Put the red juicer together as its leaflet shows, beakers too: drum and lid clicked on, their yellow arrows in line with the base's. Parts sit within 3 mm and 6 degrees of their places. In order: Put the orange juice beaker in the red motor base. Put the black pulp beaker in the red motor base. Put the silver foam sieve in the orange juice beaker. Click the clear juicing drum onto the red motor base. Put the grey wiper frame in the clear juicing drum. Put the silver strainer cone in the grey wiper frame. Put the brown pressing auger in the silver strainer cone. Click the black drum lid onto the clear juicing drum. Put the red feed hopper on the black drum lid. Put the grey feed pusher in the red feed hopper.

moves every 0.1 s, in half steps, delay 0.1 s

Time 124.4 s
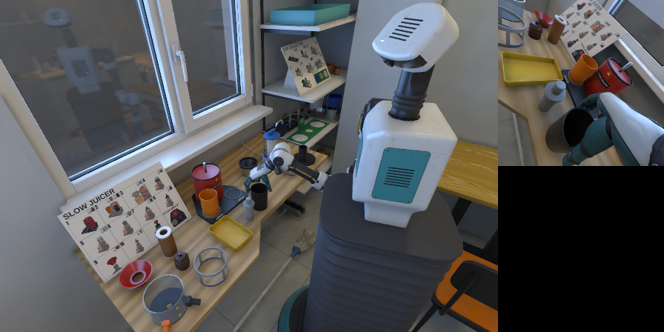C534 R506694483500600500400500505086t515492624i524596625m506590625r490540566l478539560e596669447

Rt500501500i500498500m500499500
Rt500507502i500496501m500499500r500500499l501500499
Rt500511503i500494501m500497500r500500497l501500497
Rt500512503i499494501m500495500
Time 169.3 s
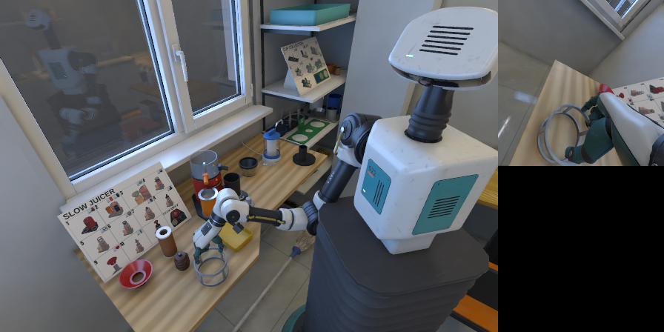C534 R458694395500600500415500448049t515503624i515591625m506543574r490540566l479539560e554665408

R500534498
R500518498
hold
hold
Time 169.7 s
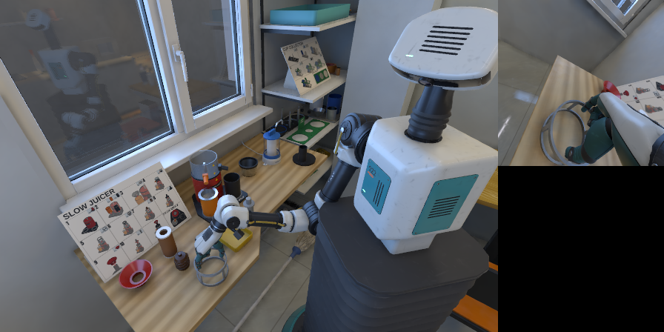C534 R458701395500600500415500448049t515503624i515591625m506543574r490540566l479539560e556666409

Rt499496500i500503500
Rt500485499i501514499
hold
Ri500510498
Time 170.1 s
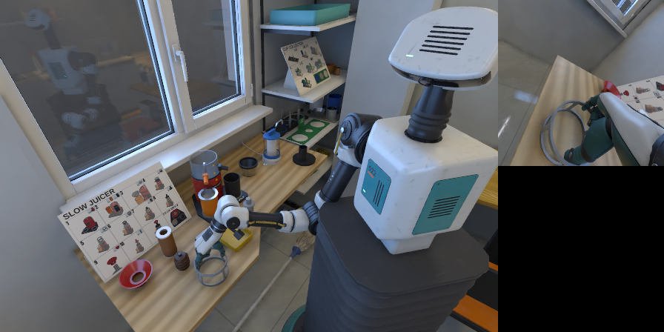C534 R458701395500600500415500448056t515498625i515596626m506543574r490540566l479539560e556666409

Rt500487497i500512497
Rt500485496i500514496
Rt500483495i500515495
Rt500482494i500518494
Rt499480493i499520493
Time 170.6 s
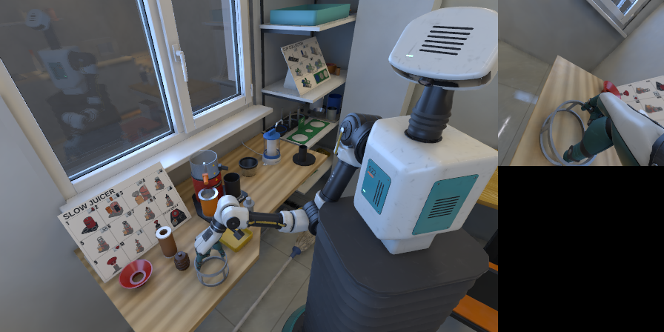C534 R458701395500600500415500448057t516497626i516596627m506543574r490540566l479539560e556666409

Rt499478492i499521492
Rt499476491i499522491
Rt500476491i500525490
Rt500475490i500526488
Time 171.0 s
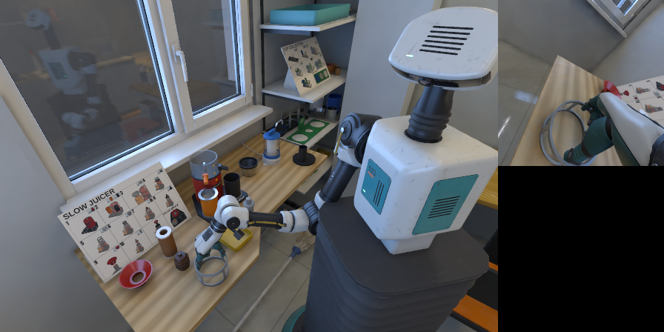C534 R458701395500600500415500448057t515498625i515596627m506543574r490540566l479539560e556666409

Rt502474490i500528487
Rt499475491i500529487
Rt500474491i500529486
Rt497473490i500530485
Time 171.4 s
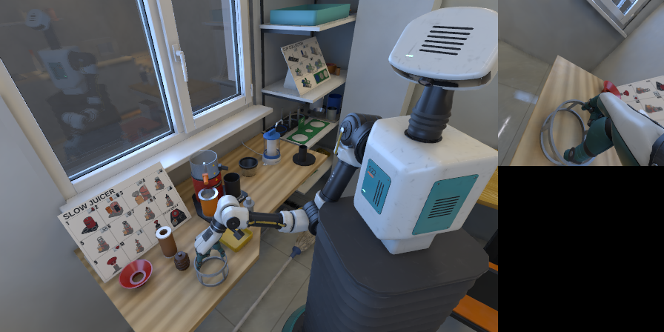C534 R458701395500600500415500448056t515498625i515597626m506543574r490540566l479539560e556666409

Rt499472489i500531484
Rt502470489i500532484
Rt499470488i500533483
Rt498469487i500534482
Rt502467486i500535481
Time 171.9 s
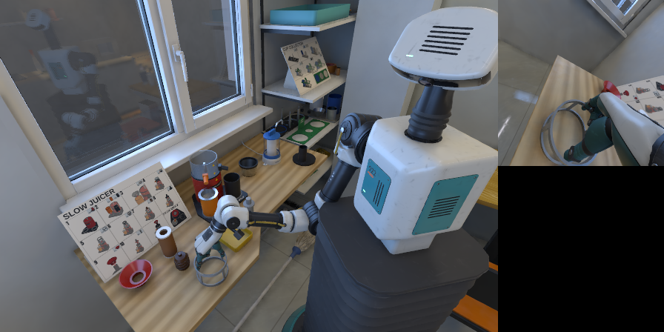C534 R458701395500600500415500448057t515498626i515597626m506543574r490540566l479539560e556666409

Rt501466485i501536480
R502486498t502464484i501536480
R502468498t500464484i501537480
R500452498i501536480
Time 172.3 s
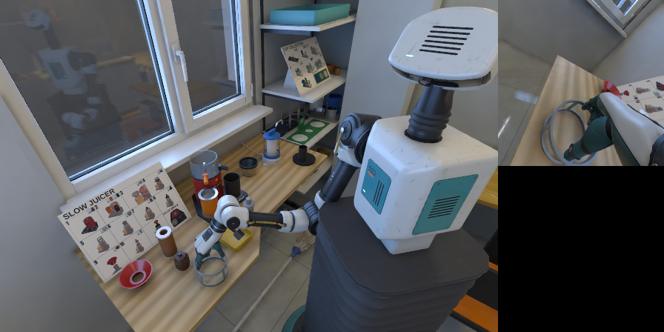C534 R458701395500600500415500448056t515499626i515598626m506543574r490540566l479539560e556666409

R500448498t500463483
R502458498
Rt500461483
Ri500535480
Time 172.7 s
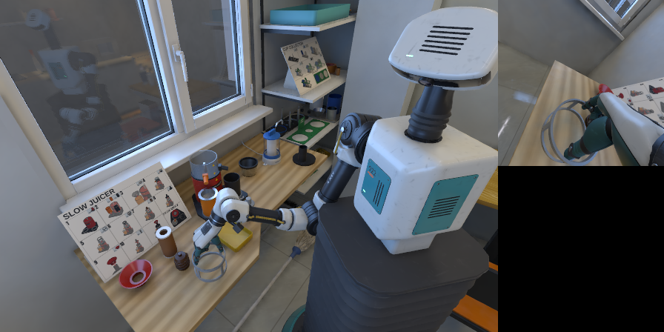C534 R458692395500600500415500448056t516500626i516599626m506543574r490540566l479539560e554665408

Rt501461482
R500496498t501460482
Rt501460481
Rt500459481
Rt500459480
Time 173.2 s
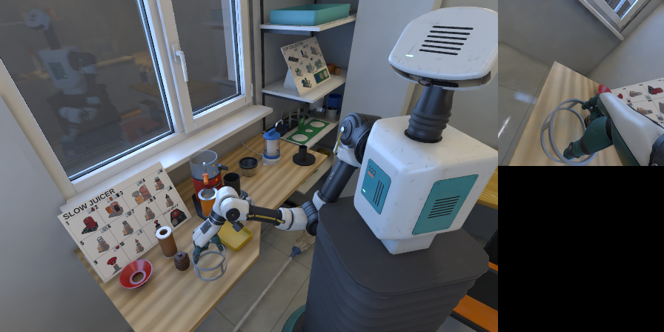C534 R458692395500600500415500448056t516500626i516599626m506543574r490540566l479539560e554665408

Rt500458480
Rt500458479
hold
Ri499536480
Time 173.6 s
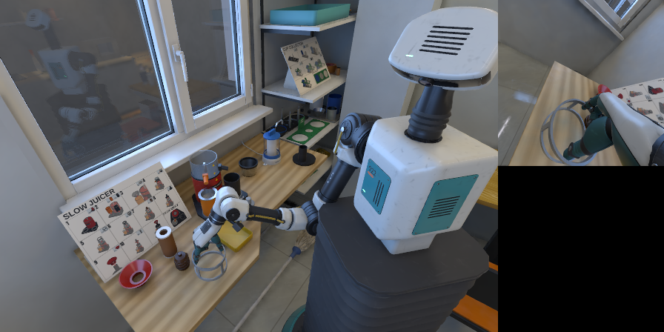C534 R458692395500600500415500448056t517500626i516598626m506543574r490540566l479539560e554665408

hold
Rt500459480
Ri500536480
hold
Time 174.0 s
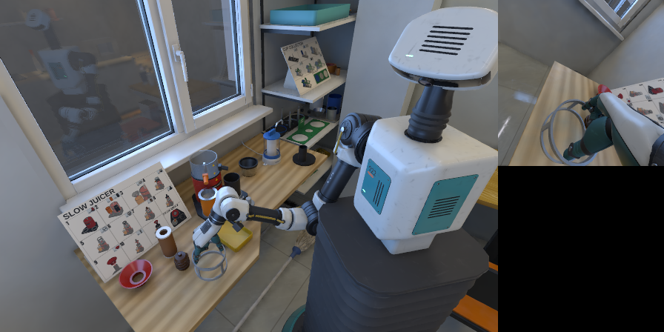C534 R458692395500600500415500448056t516499626i515598626m506543574r490540566l479539560e554665408

hold
hold
hold
Rt500460481i501536480
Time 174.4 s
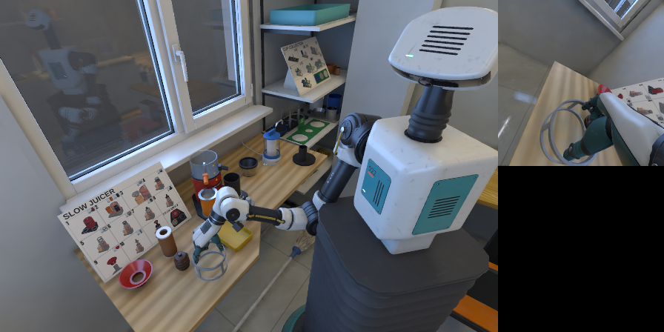C534 R458692395500600500415500448057t516499626i515597626m506543574r490540566l479539560e554665408

Ri501537480
hold
hold
hold
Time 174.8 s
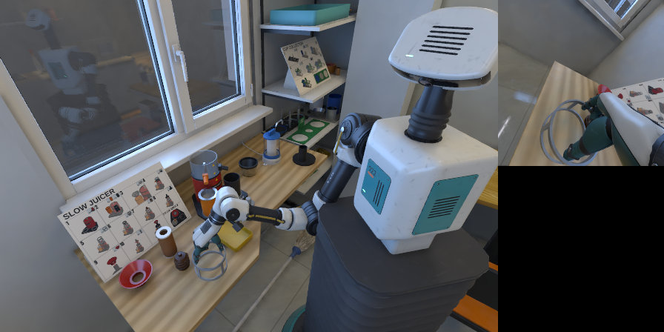C534 R458692395500600500415500448056t516499626i516597626m506543574r490540566l479539560e554665408

hold
Rt500459480
hold
Ri500537480
hold
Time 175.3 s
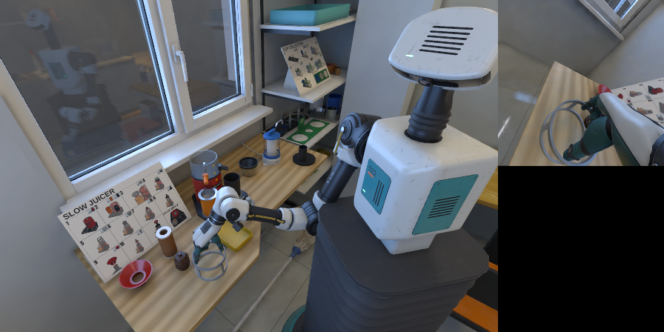C534 R458692395500600500415500448057t516498626i516597626m506543574r490540566l479539560e554665408

Rt500460479
Ri499538479
hold
R502496500500502500500
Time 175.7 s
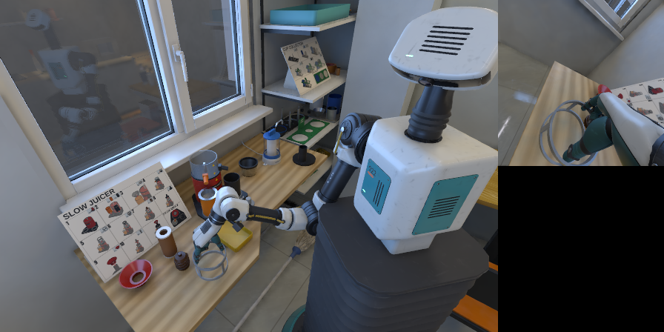C534 R458692395500600500415500448057t516497626i516595626m506543574r490540566l479539560e554665408

R502472502500508500500
R500438508500518500500t500460480
R499412524500526500500
R497408549500528500500t499460481i500537480
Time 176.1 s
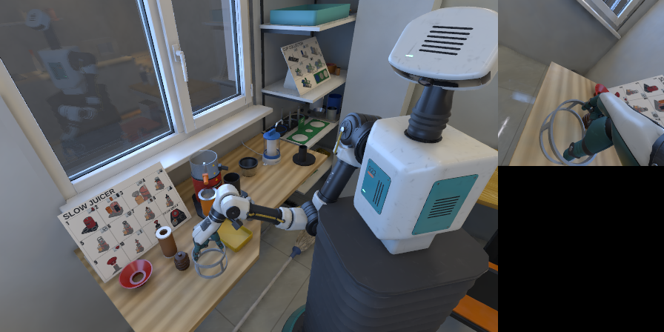C534 R458687396500600500412500453056t516499626i515597626m506543574r490540566l479539560e553665407

R496414565500532500500t499461481
R495426569500536500500
R494428570500542498500
R493426576500544498500
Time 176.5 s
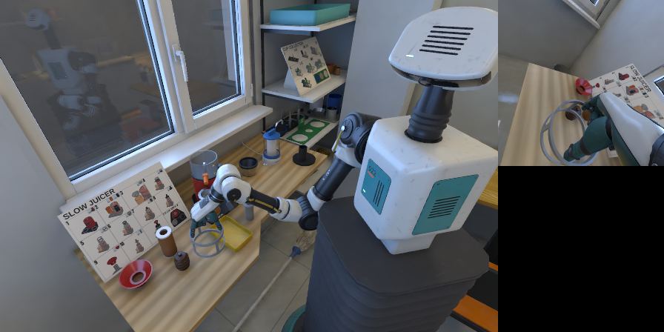C534 R457671407500600500404500473057t515498626i515597626m506543574r490540566l479539560e548663414

R491420586502544500500t500462482
R492420592502542500500t501462482
R491422596500542500500
R492426599500542498500i501537480
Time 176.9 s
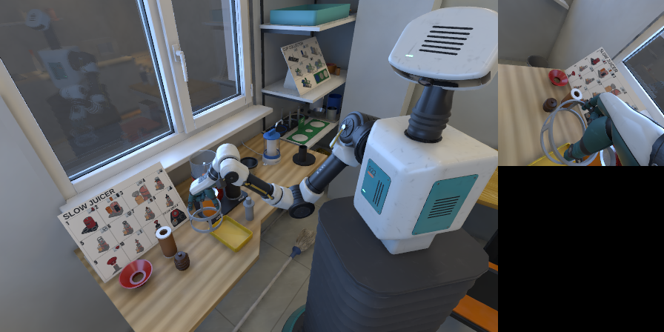C534 R455657424500600500400500502056t515499626i515597626m506543574r490540566l479539560e541659425

R489432602500542498500
R489434604502544500500
R488440608502544500500
R488446610500542500500
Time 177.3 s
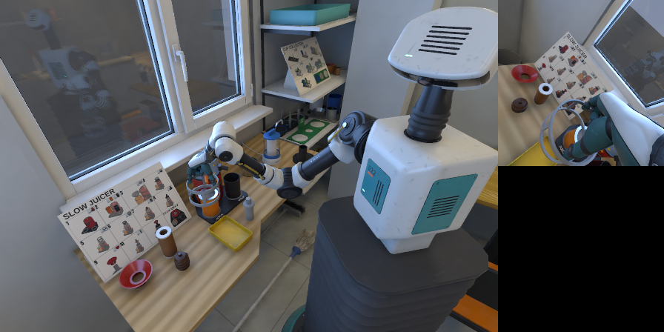C534 R453644444501600500405501530056t516499626i516598626m506543574r490540566l479539560e534650442

R486452616500540500500
R486458618500540500500i500536480
R484464617502542500500
R482470615502544500500
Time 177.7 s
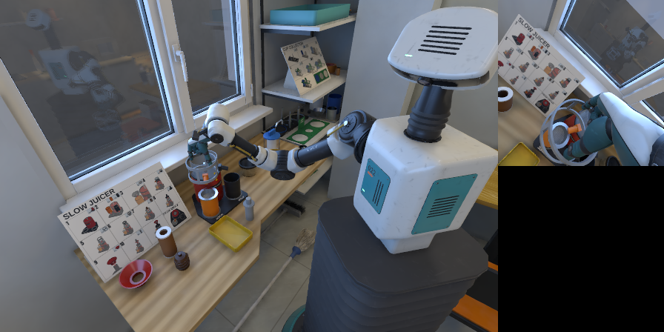C534 R450635466501600499416501555056t516499626i516598626m506543574r490540566l479539560e530639455

R484476607502542500500t501461482
R486480599502542500500
R487486593502540500500i499535480
R488492592502536500500
